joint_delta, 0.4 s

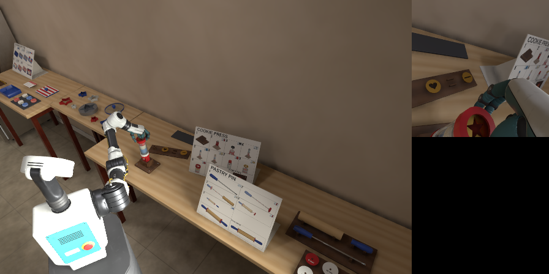R joints 63 7 44 -35 -104 81, 601 -405 231, 0 0 -100, -12 -99 0, 52, tips 15 13 124, 24 80 125, 6 79 125, -10 43 56, -22 42 51. Torso joints 441. Base. Camera -851 -254 1380, 71 -29 -64, -42 -91 -6

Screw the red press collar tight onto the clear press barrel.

R459505591516515394523t500488499i500512500m500513500r501498503l501498502 B500500500
